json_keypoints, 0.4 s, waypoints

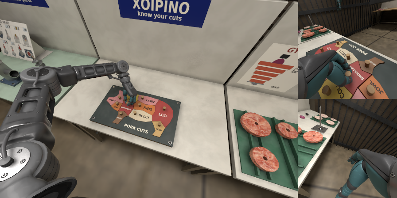R 360 -388 247, 15 13 -98, 21 -97 -9, 96, tips 15 -12 123, 21 106 124, 4 106 125, -13 107 122. L 408 420 43, -39 -3 -92, -12 99 2, 9, tips 15 -33 124, 24 -56 125, 7 -58 125, -10 -43 56. Base. Head 43 55. Camera 213 50 646, 42 40 -82, 69 -73 0
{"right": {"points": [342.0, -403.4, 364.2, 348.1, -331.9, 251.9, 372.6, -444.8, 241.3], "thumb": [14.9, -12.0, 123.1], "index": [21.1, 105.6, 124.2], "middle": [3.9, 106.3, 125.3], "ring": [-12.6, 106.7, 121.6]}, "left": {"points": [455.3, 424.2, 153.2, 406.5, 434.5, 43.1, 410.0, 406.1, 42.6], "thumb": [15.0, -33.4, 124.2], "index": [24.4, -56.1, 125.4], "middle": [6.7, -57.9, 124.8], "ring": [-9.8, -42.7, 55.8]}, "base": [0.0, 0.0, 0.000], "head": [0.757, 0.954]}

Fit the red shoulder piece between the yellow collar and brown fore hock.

{"right": {"points": [342.0, -403.3, 364.3, 348.1, -331.9, 251.9, 372.6, -444.8, 241.4]}, "left": {"points": [454.9, 424.4, 159.3, 405.4, 440.2, 49.4, 410.3, 401.0, 48.7], "thumb": [14.8, -25.2, 124.3], "index": [24.6, -66.1, 126.0], "middle": [6.8, -65.9, 124.8], "ring": [-9.8, -42.2, 56.7]}, "base": [0.1, -0.2, 0.000]}
